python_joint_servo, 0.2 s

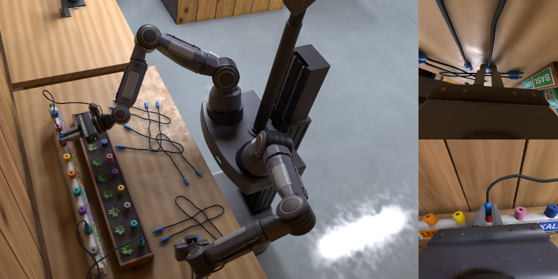R joints 21 62 35 91 10 -49 123, 728 -157 141, 97 0 -23, 0 -100 0, 13. L joints 63 55 46 84 -24 70 -115, 430 332 16, -12 -63 -76, 98 -18 0, 13. Torso joints 502. Base. Camera 767 863 1326, -35 -54 -76, -90 41 13
right.servo_j([0.365, 1.085, 0.615, 1.595, 0.181, -0.859, 2.144])
right.gripper.move(0.013)
left.servo_j([1.098, 0.967, 0.804, 1.470, -0.414, 1.215, -1.999])
left.gripper.move(0.013)
torso.move(0.502)
base.move(0.000, 0.000, 0.000)

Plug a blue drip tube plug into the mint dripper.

right.servo_j([0.365, 1.077, 0.617, 1.598, 0.188, -0.857, 2.140])
right.gripper.move(0.000)
left.servo_j([1.099, 0.968, 0.803, 1.473, -0.416, 1.209, -2.000])
left.gripper.move(0.000)
